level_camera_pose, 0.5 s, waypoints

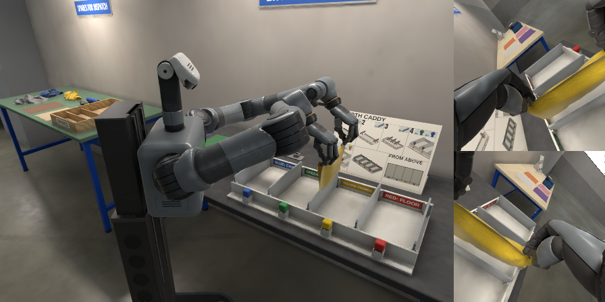R 316 475 916, 0 100 -1, 79 -1 -62, 0, tips 14 53 117, 24 52 123, 6 62 123, -13 55 121. L 436 472 1067, 0 100 0, -78 1 63, 0, tips 16 -54 118, 24 -57 124, 6 -59 122, -13 -55 121. Base. Camera 728, -2 43 90, 100 4 0
R579619479500600499579499438000t500500500i500500500m500500500r500500500 L609618517500600500422501563000t500500500i500500500m500500500r500500500 B500500500

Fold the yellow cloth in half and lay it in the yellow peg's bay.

R579623479t507515492i499486493m500493497 L610622517t505483490i498519491m500502499
